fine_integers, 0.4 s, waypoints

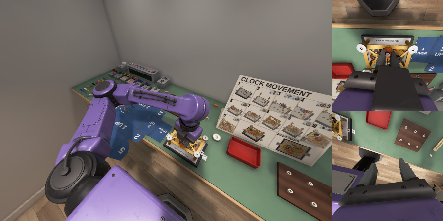R 370 -247 315, 0 0 -100, 46 -89 0, 62. L 360 100 92, 0 0 -100, 21 98 0, 16. Base. Head 32 46. Camera 118 43 537, 58 37 -72, 53 -85 0
37031,-24652,31504,30518,7452,54,6183,36048,9987,9202,3323,31228,5,1613,0,0,0,5608,8105

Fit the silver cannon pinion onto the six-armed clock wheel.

37020,-24666,31501,30519,7451,54,6183,37812,11442,12305,3318,31223,5,1614,1,0,-2,5606,8105
